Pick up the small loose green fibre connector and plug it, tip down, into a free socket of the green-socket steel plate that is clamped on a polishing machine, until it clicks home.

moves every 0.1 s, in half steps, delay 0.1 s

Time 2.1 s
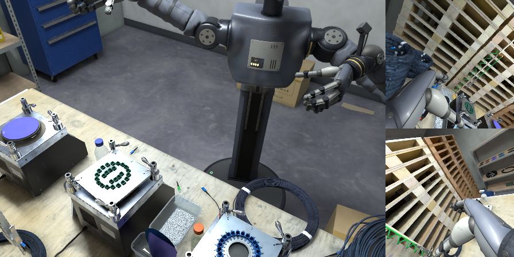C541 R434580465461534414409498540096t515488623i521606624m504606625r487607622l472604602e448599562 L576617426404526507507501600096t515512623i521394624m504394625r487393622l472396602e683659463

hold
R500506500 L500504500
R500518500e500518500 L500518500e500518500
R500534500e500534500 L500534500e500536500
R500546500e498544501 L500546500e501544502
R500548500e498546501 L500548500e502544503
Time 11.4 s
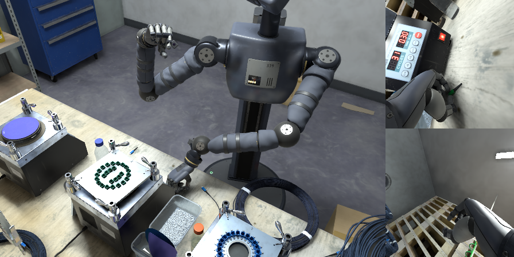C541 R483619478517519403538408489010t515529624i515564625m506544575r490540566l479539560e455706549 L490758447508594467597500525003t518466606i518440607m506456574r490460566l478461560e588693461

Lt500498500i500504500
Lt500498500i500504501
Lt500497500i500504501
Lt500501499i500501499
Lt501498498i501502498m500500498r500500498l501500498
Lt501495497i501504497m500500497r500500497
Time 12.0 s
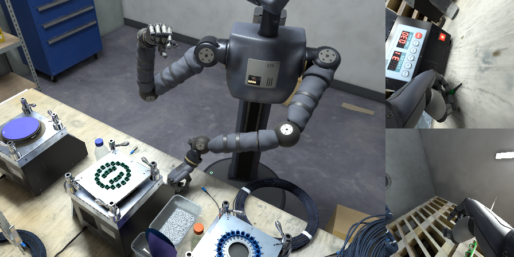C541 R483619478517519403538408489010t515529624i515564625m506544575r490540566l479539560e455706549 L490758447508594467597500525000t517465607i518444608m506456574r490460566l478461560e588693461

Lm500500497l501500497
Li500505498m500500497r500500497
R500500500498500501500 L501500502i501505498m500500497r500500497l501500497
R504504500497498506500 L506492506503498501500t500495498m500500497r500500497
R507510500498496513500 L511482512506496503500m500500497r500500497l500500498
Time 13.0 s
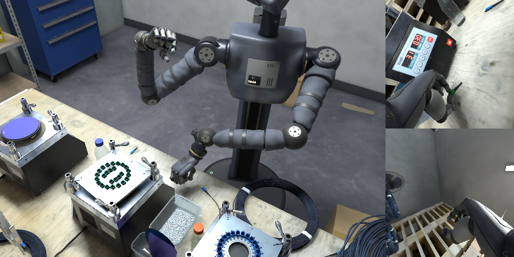C541 R485624478520518404557418496010t515529624i515564625m506544575r490540566l479539560e458709545 L495748453506597478595501532000t518464606i519444607m507456565r490459558l479460553e594691457

R512532498492488534500 L513436515521490509500t501496498i501504498m500499499r499499499l500499499
R511534496492488534500 L508434509521492509500i501503498r499499498e518474478
R509536495492488534500 L505434504522492510500t500498500i500502499r500500499e516462475
R509538495492488534500 L502434499522492510500i500502499m500501501r500500501l500500501e515450473
R508540493492486534500 L500434496522492510500m500501502e515454478
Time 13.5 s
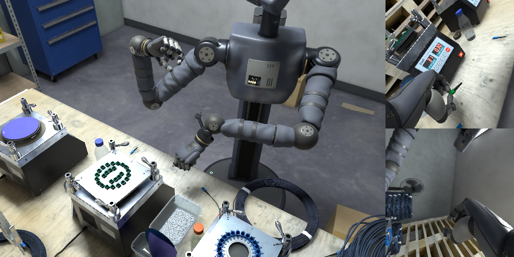C541 R489633477524517404580441509010t515529624i515564625m506544575r490540566l479539560e460712541 L497731457498600498592502540000t518464606i519444608m507455564r490458557l478459552e600685450

R507540492494486533500 L498432489522492510500t500497499r500500502e513450479
R507540492494486533500 L497434486523494512500e517438477
R504542491492486534500 L495434480521496513500e519444480
R502544487492484534500 L494434478521496513500e518466487
R501546486495484535500 L496434477521496513500e517488493
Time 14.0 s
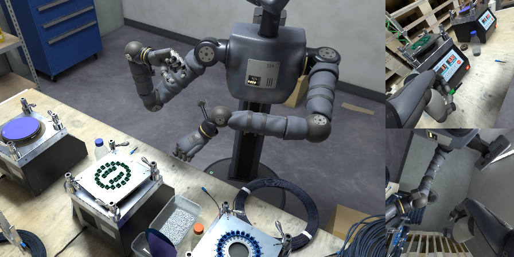C541 R491644475530519407592470524010t515529624i515564625m506544575r490540566l479539560e461712538 L496713455487598518589503546000t518464606i519444608m507456566r490458559l478459553e604670444

R501546486497484534500 L498436476520496514500e519494494
R501548481496482533500 L500436477521496516500e519496494
R500552477496482533500 L503438477521498516500e518500495
R503556468496482533500 L508440477519500517500
R506558462496482530500 L511444480518500515500
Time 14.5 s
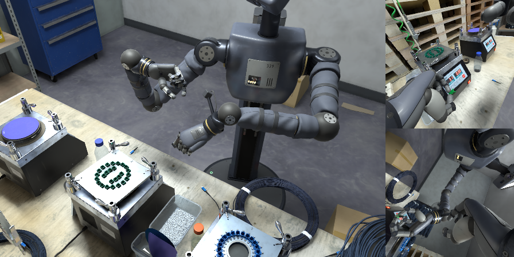C541 R491658471539525411592501540010t515529624i515564625m506544575r490540566l479539560e460711536 L495695450473590535587506550000t518464606i519444608m507456566r490458559l478459553e609668443

R513548454498490517500 L514454485515502514500
R520538450 L516464491512502514500
R518526460 L513476495509500508500
R513516474500500500500 L511486498506500506500
R506508487 L505492501
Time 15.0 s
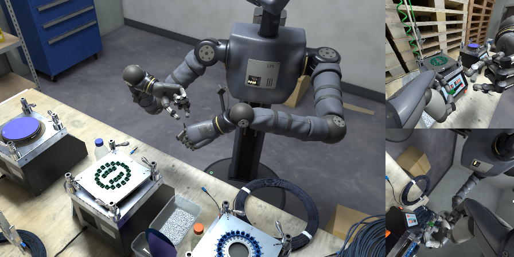C541 R495670459542529414587514547010t515529624i515564625m506544575r490540566l479539560e462712532 L498683446463580547586510550000t518464606i519444608m507456566r490458559l478459553e614669442

R503502494 L503496501501502502500
R502500499
hold
hold
hold
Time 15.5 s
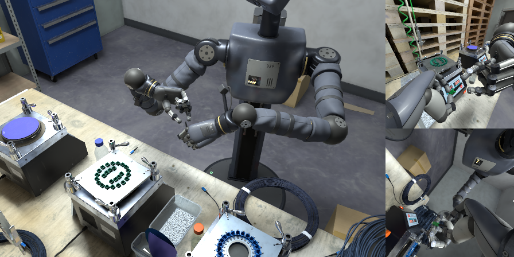C541 R496671457542528414587514547010t515529624i515564625m506544575r490540566l479539560e462712531 L499682446462579548586511550000t518464606i519444608m507456566r490458559l478459553e615670441

R506508487502502496500
R514518471502502492500
R514518471502502492500
R510512478
R505508488
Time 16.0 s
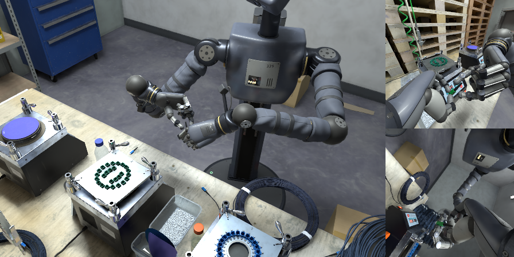C541 R498674452543528414588509547010t515529624i515564625m506544575r490540566l479539560e465714530 L499682446462579548586511550000t518464606i519444608m507456566r490458559l478459553e615670441

R501504495
Li500503498m500500501l501501501
hold
hold
Rt500505500i501495500
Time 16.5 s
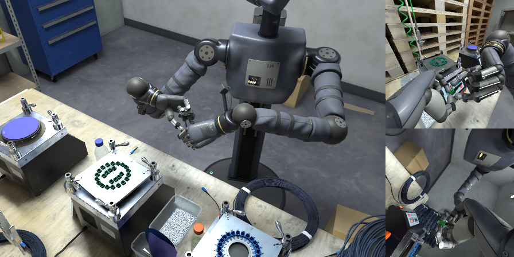C541 R498675451542528414588509546010t515529624i515564625m506544575r490540566l479539560e465715529 L499682446462579548586511550000t518464606i519444608m507456567r490458559l479460554e615670441

hold
Ri501495500
Rt499504500i500495500
Rt499504500i500495500
Rt500504500i501495500
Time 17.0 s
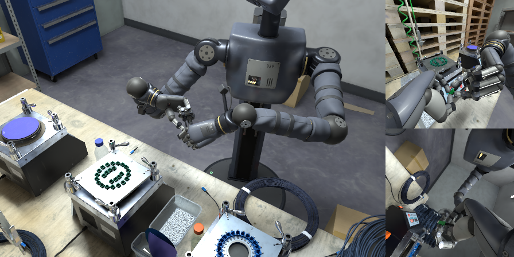C541 R498675451542528414588509546000t515535624i516557626m506544575r490540566l479539560e465715529 L499682446462579548586511550000t518464606i519444608m507456567r490458559l479460554e615670441

Rt501504500i501494500
Rt501503499i501495498m500500499l500500499
Rt501509497i501490496m500500497r500500498l500500498
Rt501515494i502486493r500500497l501500497
Rt501516494i502486494m500500497r500500497
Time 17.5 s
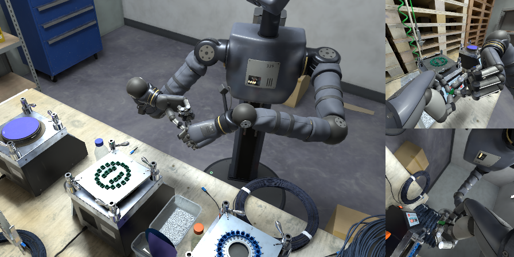C541 R498675451542528414588509546000t515537624i516554625m506544573r490540565l478539559e465715529 L499682446462579548586511550000t517464606i519444608m507456567r490458559l479460554e615670441

Ri503485494m500500497r500500497l501501497
Rt501512496i502487495m500500497r500500497
Rt500506498i501492497m500500497r500500497l500500498
Rm500500497r500500497l500500498
Rm500500497l500500498 Lt500499499i500502499
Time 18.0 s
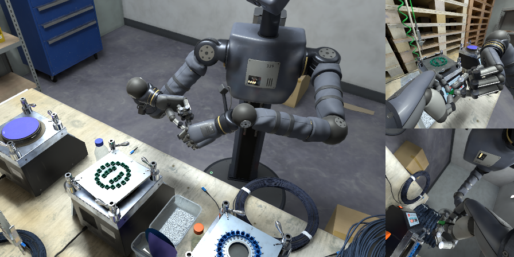C541 R498675451542528414588509546000t515538624i516554625m506544568r490540560l479540555e465715529 L499682446462579548586511550000t517464606i519444608m507456567r490458559l479460554e615670441

Ri501492498m500500497r500501498l500501498 Lt499500500i500501500
Lt500502500i500498500
Lt500503501i499497500
Rt501507498m500501499r500501499l500501499 Lt500504500i499496499
Lt500507500i499491499m500500502r500501502l500500501
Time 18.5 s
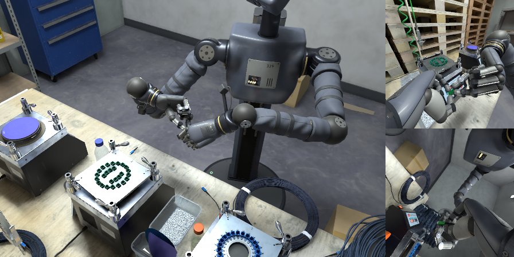C541 R498675451542528414588509546000t515538624i516554626m506544565r490541558l478541553e465715529 L499682446462579548586511550003t517466607i518441608m507456567r490458559l479460554e615670441

Lt500509501i499489500m500500504r500500502l500500502
Rr499501499 Lm500500505r500500502
Lt500504500m500500505r500500502l500500502
Lr500500502
Lr500500502l500500502
